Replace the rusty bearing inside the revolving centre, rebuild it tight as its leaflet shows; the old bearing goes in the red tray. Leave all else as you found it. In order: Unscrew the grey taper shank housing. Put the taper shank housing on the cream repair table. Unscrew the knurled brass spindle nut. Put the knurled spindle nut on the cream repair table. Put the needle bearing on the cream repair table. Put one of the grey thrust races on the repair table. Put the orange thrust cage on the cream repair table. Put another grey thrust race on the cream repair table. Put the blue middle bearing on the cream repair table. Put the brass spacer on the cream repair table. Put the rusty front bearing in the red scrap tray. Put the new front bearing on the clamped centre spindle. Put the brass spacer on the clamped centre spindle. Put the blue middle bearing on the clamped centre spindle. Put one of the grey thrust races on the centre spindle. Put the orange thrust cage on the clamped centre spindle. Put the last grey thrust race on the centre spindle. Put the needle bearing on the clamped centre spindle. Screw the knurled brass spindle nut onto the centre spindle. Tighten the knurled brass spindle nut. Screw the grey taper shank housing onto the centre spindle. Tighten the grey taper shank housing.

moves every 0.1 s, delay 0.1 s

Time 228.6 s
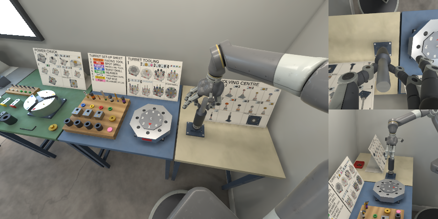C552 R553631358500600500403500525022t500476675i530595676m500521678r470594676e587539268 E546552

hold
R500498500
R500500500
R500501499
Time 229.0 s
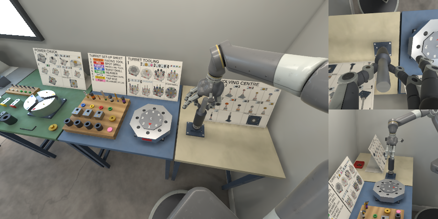C552 R553632358500600500403500525022t500476675i530595676m500521678r470594676e587539268 E546552

R500501499
R500501499
R500501499
R500502499e504503502
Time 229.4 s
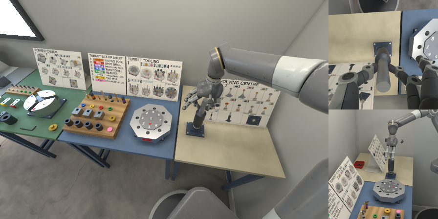C552 R553634358500600500403500525022t500476675i530595676m500521678r470594676e587540268 E546552

R500502499
R500501499
R500500499
R499501499
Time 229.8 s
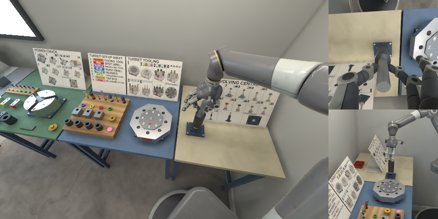C552 R553637358500600500403500525022t500476675i530595676m500521678r470594676e589541269 E546552

R500502499
R500501499
R500499499
hold
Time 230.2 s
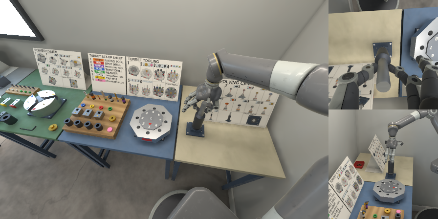C552 R553639358500600500403500525022t500476675i530595676m500521678r470594676e589542270 E546552

hold
R499496500500521500500e484492498
R499496500500543500500e478489497
R499496500500551499500e482491498
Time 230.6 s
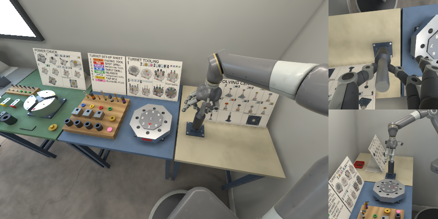C552 R553639358500600500407500537022t500475675i530595676m500520677r470594676e586540270 E546552

R499496500500552500500e485493498
R499496499501552500500
R499496499501552500500
R499496499500552500500
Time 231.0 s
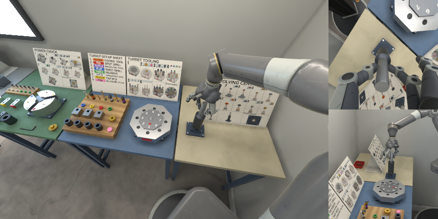C552 R554639358500600500470500595022t500475675i530595676m500520677r470594676e578536268 E546552

R499496499500551500500
R499496499500551500500
R499496499500551500500
R499496499500551500500
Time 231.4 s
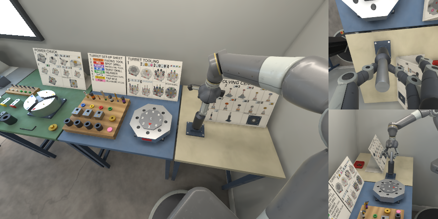C552 R554639358500600500538500593022t500475675i530595676m500520678r470594676e574535268 E546552

R498496498500552500500e492498500
R498496498500552500500
R498496499500551500500
R498496499500551500500
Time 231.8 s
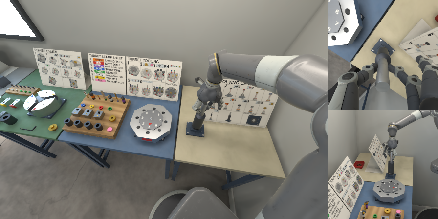C552 R554639358500600500592500538022t500475675i530595676m500520678r470594676e570534267 E546552

R498496499500551500500
R498496499500551500500
R498496499500552500500
R498496499501552500500
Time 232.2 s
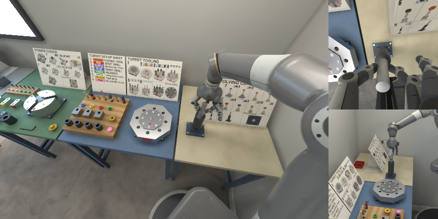C552 R554639358501600499588499453022t500475675i530595676m500520678r470594676e564533267 E546552

R498497499501551500500
R498497499500547500500
R498496499500530500500
hold
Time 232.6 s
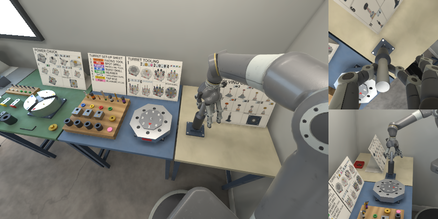C552 R554639358501600500540499408022t500475675i530595676m500520678r470594676e561532267 E546552

hold
hold
R499500499t500516494m500473488
R499499499t500499500m500499500
Rt500498500m500501500
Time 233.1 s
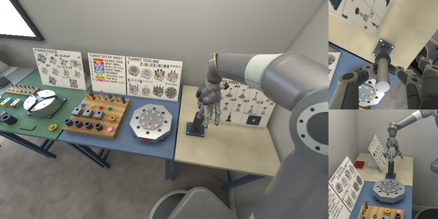C552 R554639358501600500531500405022t500475675i530595676m500520678r470594676e561532267 E546552

R500499499500496501500t500498500m500502500
R500500499500478501500t500497500m500502500
R501501500500459500500e510501501
R501501500500450500500m500502500
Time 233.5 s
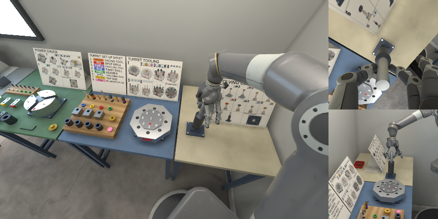C552 R554639358500600500544500410028t500472675i530595676m500524678r470594676e561532267 E546552

R501500500499449500500t500501499m500501499
R500500499499449500500t500501500i500502499r500502499
R500500500500449500500i500514492m500502500r500515492
R500500500500449500500t500499500i500517491r500520489
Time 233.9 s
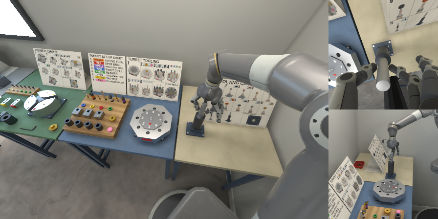C552 R554639358500600499597499476030t500471675i530596675m500525678r470595676e567533267 E546552

R500499500500449500500t500499500i500516490m500502500r500517490
R500499500500449501500i500514491r500514490e513503500
R500500500500449501500t500499501i500512491m500501500r500512491
R501500500500450500500i500509493
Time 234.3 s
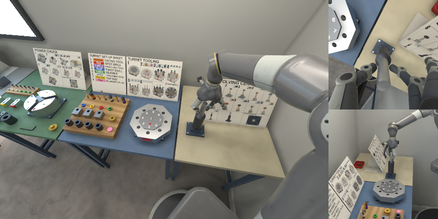C552 R554639358500600500586500552033t500471675i530618663m500527678r470617663e571534267 E546552

R500500500500450500500i500505496r500505496
R499500500500449500500
R500500500500449500500i500501499
R500500499499449500500e514505502
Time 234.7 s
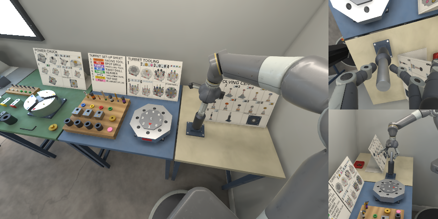C552 R554639358500600500534500594034t500470676i530624657m500527678r470624657e574535268 E546552

R500499499499449500500
R500499500500450500500i500501499
R500500500500450500500
R500500500500449500500
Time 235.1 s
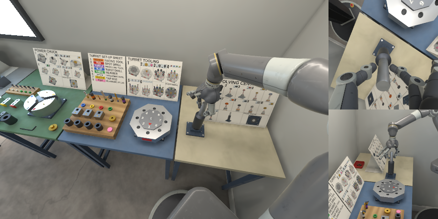C552 R554639358500600500457500590034t500470676i530624657m500527678r470624657e580537268 E546552

R500500500500449500500
R500500499500449500500e515507502
R500500499500449500500
R501500500499450500500
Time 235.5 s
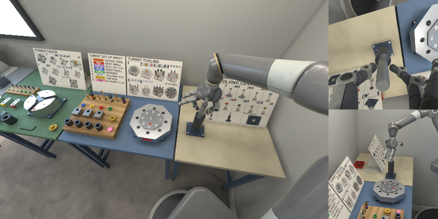C552 R554639358500600500403500524034t500470676i530625657m500527678r470624657e587540269 E546552

R500500500499450500500
R499500500500449500500
R500500499500449500500e513508502
R501500499500449500500e517511503
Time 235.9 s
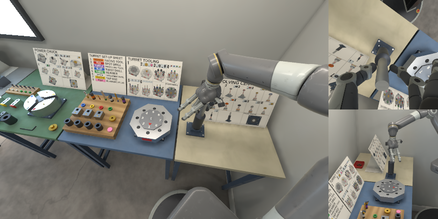C552 R554639358500600500409500458034t500470676i530625657m500527678r470624657e591542270 E546552

R500500500500449500500e529522507
R500500500500449500500e539535512
R501500500500463500500e529530510
R501500500500485500500
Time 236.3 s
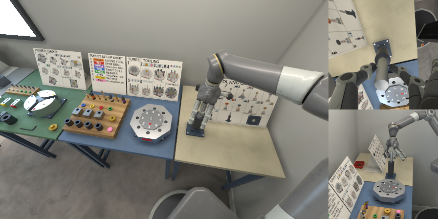C552 R554639358500600500466500406034t500470676i530625657m500527678r470624657e603552273 E546552

hold
hold
hold
hold
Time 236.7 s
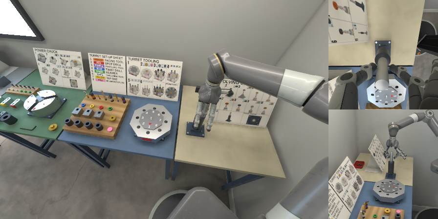C552 R554638358500600500479500402034t500470676i530625657m500527678r470624657e605555274 E546552

hold
R499500500
hold
hold
R501501501t500502500m500499500
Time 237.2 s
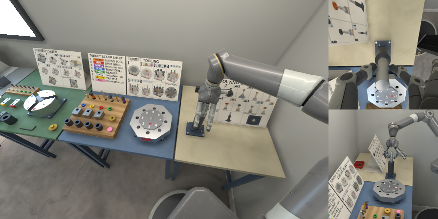C552 R554639358500600500479500402034t500470676i530625657m500527678r470624657e605555274 E546552

R501502501t500506500m500495500
hold
Rt500506500m500495500
Rt500501500m500499500
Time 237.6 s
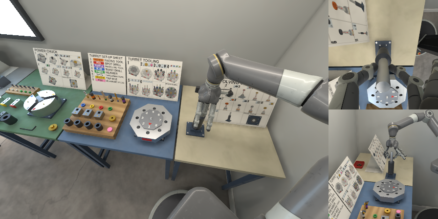C552 R554639358500600500479500402026t500474677i530625657m500524678r470624657e605555275 E546552

Rt500513495i500496503m500481493r500498502
Rt500525489i500493506m500464482r500494505
R500500500500503500500t500533483i500493506m500453472r500493506
R500500500500521500500i500492506m500454473r500492506e490489497
R499499499500540500500t500533484i500492506m500453473r500492506e478477493
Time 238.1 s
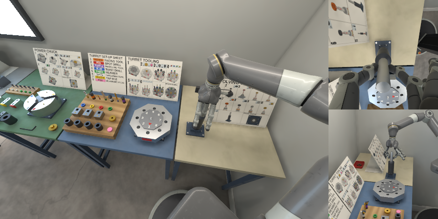C552 R554639358500600500473500404022t500477675i530618662m500522677r470619662e605555275 E546552

R499499499500548500500i500492506r500492506
R499499500500549500500i500492505r500492505
R499499500500550500500i500492505r500492505
R499499500500550500500i500492505r500492505
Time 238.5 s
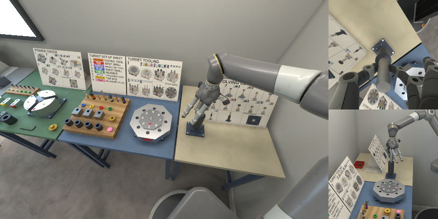C552 R554640358500600499416500446022t500477675i530608669m500522677r470609669e598548273 E546552

R499499500501549500500i500492505r500492505
R499499500501549499500
R499499500500549499500
R499499500500549500500
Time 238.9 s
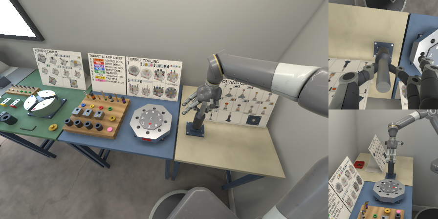C552 R554640358500600500404501528022t500477675i530600675m500521677r470600675e591543271 E546552

R499499501500550500500e490494498
R499499501500551500500
R500499501500552500500
R500499501500552499500
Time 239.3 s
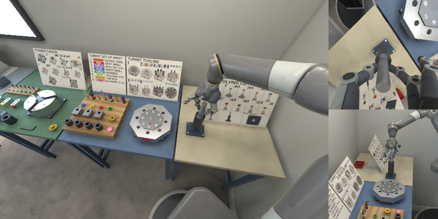C552 R554640358500600499443500582022t500476675i530599675m500521677r470600675e587541270 E546552

R500499501500552499500e488494498
R500499501500552500500
R500499501500552500500
R500499501500551499500
